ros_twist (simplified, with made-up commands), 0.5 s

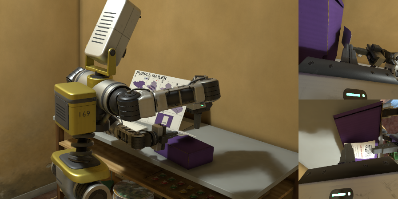R 500 -81 155, 1 1 -100, -100 -6 -1, 0. L 408 -37 119, 100 6 -3, 3 0 100, 0. Base. Camera -667 -1367 768, 55 79 -28, 83 -56 5

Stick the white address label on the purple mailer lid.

right_twist: {linear: {x: 0.000, y: 0.000, z: 0.000}, angular: {x: 0.00, y: 0.00, z: 0.00}}
right_gripper: {position: 0.000}
left_twist: {linear: {x: -0.009, y: -0.064, z: -0.043}, angular: {x: -0.03, y: 0.53, z: 0.00}}
left_gripper: {position: 0.000}
cmd_vel: {linear: {x: 0.000, y: 0.000}, angular: {z: 0.000}}
